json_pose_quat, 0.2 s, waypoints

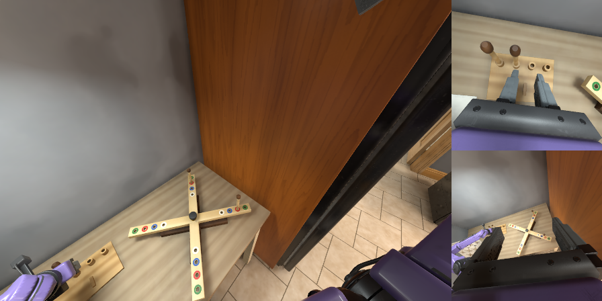R 343 -275 1608, 67 42 -61, 43 -89 -15, 94. L 426 435 932, 51 25 -82, 45 -89 1, 32. Base. Camera 131 -26 1565, 74 -24 -63, -31 -95 0
{"right": {"position": [0.343, -0.275, 1.608], "rotation": [0.163, -0.883, -0.166, -0.408], "gripper": 0.094}, "left": {"position": [0.426, 0.435, 0.932], "rotation": [0.065, -0.928, -0.221, -0.292], "gripper": 0.032}, "base": [0.000, 0.000, 0.000]}

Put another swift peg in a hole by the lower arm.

{"right": {"position": [0.344, -0.275, 1.607]}, "left": {"position": [0.419, 0.460, 0.901], "rotation": [0.071, -0.927, -0.254, -0.268]}}
